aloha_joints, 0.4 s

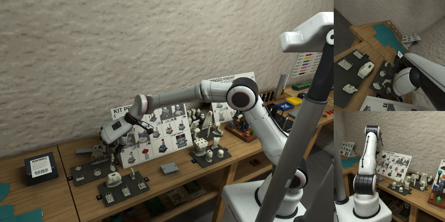R joints -55 35 81 32 44 -96, 398 658 102, 16 11 -98, -29 95 6, 0, tips 20 52 176, 24 81 178, 9 64 90, -14 60 80, -31 60 72. Torso joints 441. Base. Camera -479 646 853, 83 -22 -51, -22 -97 6
[-0.958, 0.606, 1.417, 0.555, 0.772, -1.668, 0.00, 0.020, 0.052, 0.176, 0.024, 0.081, 0.178, 0.009, 0.064, 0.090, -0.014, 0.060, 0.080, -0.031, 0.060, 0.072, 0.441, 0.000, 0.000, 0.000]

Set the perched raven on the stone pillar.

[-0.959, 0.598, 1.403, 0.527, 0.793, -1.646, 0.00, 0.023, 0.069, 0.171, 0.026, 0.065, 0.172, 0.009, 0.064, 0.089, -0.015, 0.061, 0.079, -0.030, 0.059, 0.072, 0.441, 0.000, 0.000, 0.000]
